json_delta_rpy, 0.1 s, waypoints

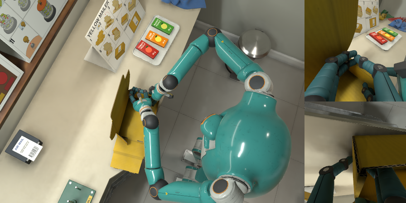R 470 -113 840, 33 16 -93, -22 97 9, 6, tips 0 -13 145, 12 10 143, -12 10 145. L 539 -100 918, 58 -66 -47, -72 -69 9, 0, tips 0 5 145, 12 -4 146, -12 -2 145. Base. Camera 362 452 2390, 5 -34 -94, -92 -37 9

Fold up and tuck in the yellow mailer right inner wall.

{"right": {"position": {"x": 0.2, "y": -2.0, "z": -8.8}, "rotation": {"roll": -0.4, "pitch": 0.3, "yaw": 0.0}, "grip": 0.03, "thumb": {"thumb_x": 0.0, "thumb_y": 3.0, "thumb_z": -0.7}, "index": {"index_x": 0.0, "index_y": 1.6, "index_z": 2.0}, "middle": {"middle_x": 0.0, "middle_y": 0.9, "middle_z": 0.8}}, "left": {"position": {"x": -0.7, "y": -1.0, "z": -17.9}, "rotation": {"roll": 0.7, "pitch": 1.6, "yaw": 0.1}, "thumb": {"thumb_x": 0.0, "thumb_y": -0.6, "thumb_z": -0.3}, "index": {"index_x": 0.0, "index_y": 0.2, "index_z": 0.0}, "middle": {"middle_x": 0.0, "middle_y": 0.3, "middle_z": 0.7}}, "base": {"forward": -0.4, "left": 0.6, "turn_left": 0.0}}
